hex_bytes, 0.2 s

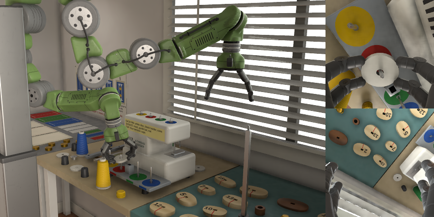R 227 242 1282, 0 100 0, -98 0 18, 126, tips 18 -74 147, 18 74 147, -18 74 147, -18 -74 147. L -160 526 1423, 14 98 13, 96 -17 22, 42, tips 18 30 132, 18 -28 132, -18 -29 133, -18 29 132. Base. Camera 606, 0 22 98, 100 -1 0

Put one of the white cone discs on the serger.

8008008008008008000008008008008008008008008008008008008007FA7DB899800800800C78800800800800800800800800800800800800800800800
